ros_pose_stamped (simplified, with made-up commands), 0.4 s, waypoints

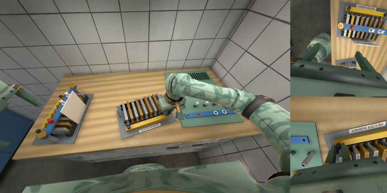R 379 -146 65, 0 0 -100, -24 97 0, 17. L 301 343 248, 1 0 -100, 98 -18 1, 110. Base. Camera 152 -7 516, 61 -6 -79, -10 -100 0
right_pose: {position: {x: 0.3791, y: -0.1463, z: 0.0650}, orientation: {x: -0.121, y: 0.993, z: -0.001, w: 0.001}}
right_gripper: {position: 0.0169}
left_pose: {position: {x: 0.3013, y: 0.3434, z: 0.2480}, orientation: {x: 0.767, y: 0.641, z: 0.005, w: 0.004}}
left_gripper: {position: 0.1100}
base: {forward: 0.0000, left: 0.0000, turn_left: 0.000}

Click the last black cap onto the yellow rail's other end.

right_pose: {position: {x: 0.3784, y: -0.1465, z: 0.0491}, orientation: {x: -0.121, y: 0.993, z: -0.001, w: 0.001}}
right_gripper: {position: 0.0000}
base: {forward: -0.0001, left: 0.0000, turn_left: 0.000}
